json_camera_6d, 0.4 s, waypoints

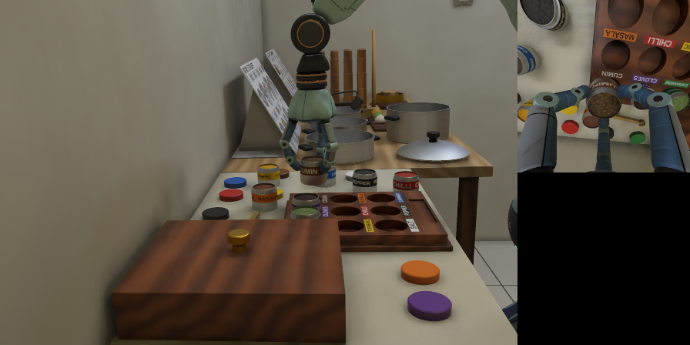R 110 -20 1032, 6 96 28, -46 27 -84, 48, tips 0 -31 146, 28 16 146, -28 17 146. Base. Camera 367, -6 -96 -27
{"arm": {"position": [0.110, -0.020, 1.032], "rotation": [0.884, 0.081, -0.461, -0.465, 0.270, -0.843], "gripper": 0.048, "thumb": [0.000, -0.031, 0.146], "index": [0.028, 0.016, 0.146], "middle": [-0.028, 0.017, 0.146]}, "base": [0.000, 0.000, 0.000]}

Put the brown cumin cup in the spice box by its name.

{"arm": {"position": [0.094, 0.000, 1.025], "rotation": [0.884, 0.085, -0.460, -0.465, 0.262, -0.845], "gripper": 0.032, "thumb": [0.000, -0.019, 0.142], "index": [0.012, 0.007, 0.140], "middle": [-0.013, 0.007, 0.140]}, "base": [0.000, 0.000, 0.000]}
